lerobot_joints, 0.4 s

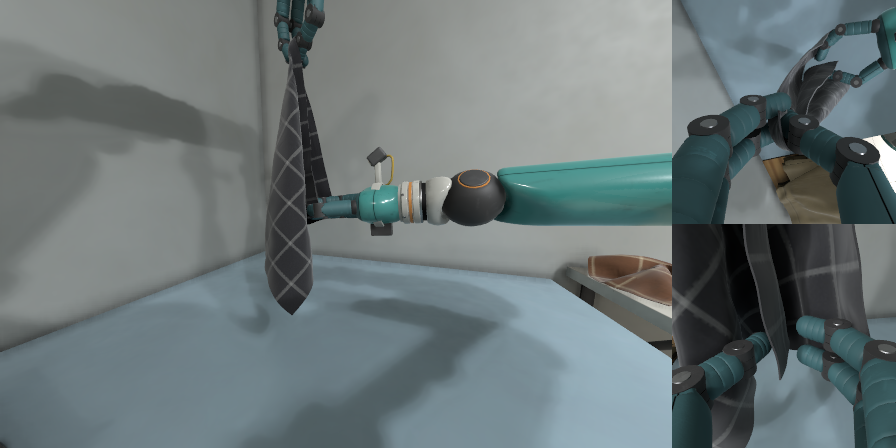R joints 73 61 -59 107 121 -2 43, 577 -1 169, 46 88 -9, 88 -47 0, 17, tips 0 -17 145, 12 17 146, -12 17 146. L joints 149 32 -91 52 -72 102 -94, 570 15 408, 31 13 -94, -76 -57 -32, 0, tips 0 0 144, 12 -3 147, -12 -7 147. Torso joints 424. Base. Head -5 8. Camera 194 -8 197, 99 -9 -14, -9 -100 0
{"right_j1.pos": 72.9, "right_j2.pos": 60.8, "right_j3.pos": -58.8, "right_j4.pos": 107.0, "right_j5.pos": 120.6, "right_j6.pos": -2.4, "right_j7.pos": 43.3, "right_grip.pos": 14, "right_thumb_x.pos": 0.0, "right_thumb_y.pos": -17.3, "right_thumb_z.pos": 145.0, "right_index_x.pos": 11.5, "right_index_y.pos": 16.9, "right_index_z.pos": 146.4, "right_middle_x.pos": -11.5, "right_middle_y.pos": 16.9, "right_middle_z.pos": 146.3, "left_j1.pos": 149.4, "left_j2.pos": 31.8, "left_j3.pos": -90.7, "left_j4.pos": 52.3, "left_j5.pos": -71.8, "left_j6.pos": 101.7, "left_j7.pos": -93.7, "left_grip.pos": 0, "left_thumb_x.pos": 0.0, "left_thumb_y.pos": 0.2, "left_thumb_z.pos": 144.3, "left_index_x.pos": 11.5, "left_index_y.pos": -3.2, "left_index_z.pos": 147.2, "left_middle_x.pos": -11.5, "left_middle_y.pos": -6.7, "left_middle_z.pos": 147.2, "t1.pos": 424.1, "forward.pos": 0.0, "left.pos": 0.0, "turn_left.pos": 0.0, "pan.pos": -5.0, "tilt.pos": 8.0}

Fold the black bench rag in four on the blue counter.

{"right_j1.pos": 72.9, "right_j2.pos": 60.8, "right_j3.pos": -58.8, "right_j4.pos": 107.0, "right_j5.pos": 120.6, "right_j6.pos": -2.4, "right_j7.pos": 43.3, "right_grip.pos": 5, "right_thumb_x.pos": 0.0, "right_thumb_y.pos": -12.3, "right_thumb_z.pos": 145.0, "right_index_x.pos": 11.5, "right_index_y.pos": 10.5, "right_index_z.pos": 146.4, "right_middle_x.pos": -11.5, "right_middle_y.pos": 11.5, "right_middle_z.pos": 146.2, "left_j1.pos": 149.4, "left_j2.pos": 31.8, "left_j3.pos": -90.7, "left_j4.pos": 52.2, "left_j5.pos": -71.8, "left_j6.pos": 101.7, "left_j7.pos": -93.7, "left_grip.pos": 0, "left_thumb_x.pos": 0.0, "left_thumb_y.pos": -25.7, "left_thumb_z.pos": 126.4, "left_index_x.pos": 11.5, "left_index_y.pos": 19.8, "left_index_z.pos": 133.9, "left_middle_x.pos": -11.5, "left_middle_y.pos": 17.9, "left_middle_z.pos": 133.1, "t1.pos": 424.1, "forward.pos": 0.0, "left.pos": 0.0, "turn_left.pos": 0.0, "pan.pos": -5.0, "tilt.pos": 8.0}
